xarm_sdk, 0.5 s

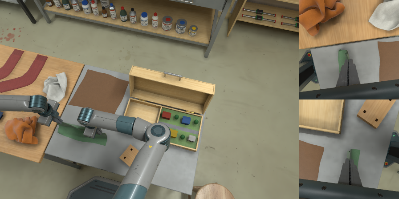R 496 10 103, -1 0 -100, -100 -1 1, 2. L 498 252 104, -1 0 -100, 100 -1 -1, 2. Base. Camera 268 -339 1265, 39 10 -92, 25 -97 0
right.set_servo_cartesian([495.8, 9.7, 102.9, 179.5, -0.1, -89.7])
right.set_gripper_position(13)
left.set_servo_cartesian([498.1, 252.3, 103.6, -179.6, -0.1, 89.7])
left.set_gripper_position(13)
base.move(0.0, 0.0, 0.0)

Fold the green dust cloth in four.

right.set_servo_cartesian([555.8, 9.5, 45.2, 179.9, 0.1, -89.7])
right.set_gripper_position(12)
left.set_servo_cartesian([558.3, 251.8, 45.8, -180.0, -0.1, 89.6])
base.move(-0.1, 0.0, 0.0)
